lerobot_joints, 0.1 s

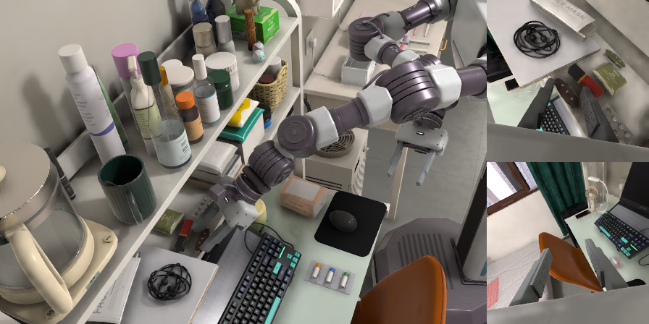R joints 83 -24 -91 106 -45 -62 -47, 324 378 401, 43 81 -41, 86 -50 -10, 60. L joints -64 146 15 46 -20 10 -25, 777 600 450, 69 38 -61, 48 -88 0, 47. Torso joints 825. Camera 540 1176 1248, 14 -70 -69, -99 -10 -11
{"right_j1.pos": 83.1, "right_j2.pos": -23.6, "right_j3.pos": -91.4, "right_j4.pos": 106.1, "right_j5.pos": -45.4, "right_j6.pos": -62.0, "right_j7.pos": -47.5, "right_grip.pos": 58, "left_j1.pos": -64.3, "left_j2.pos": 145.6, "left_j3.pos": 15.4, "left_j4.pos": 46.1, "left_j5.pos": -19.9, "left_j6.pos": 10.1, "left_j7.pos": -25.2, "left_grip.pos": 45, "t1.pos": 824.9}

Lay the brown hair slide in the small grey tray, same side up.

{"right_j1.pos": 83.1, "right_j2.pos": -23.6, "right_j3.pos": -91.4, "right_j4.pos": 106.1, "right_j5.pos": -45.4, "right_j6.pos": -62.0, "right_j7.pos": -47.5, "right_grip.pos": 57, "left_j1.pos": -64.3, "left_j2.pos": 145.6, "left_j3.pos": 15.4, "left_j4.pos": 46.2, "left_j5.pos": -19.9, "left_j6.pos": 10.0, "left_j7.pos": -25.3, "left_grip.pos": 17, "t1.pos": 824.9}
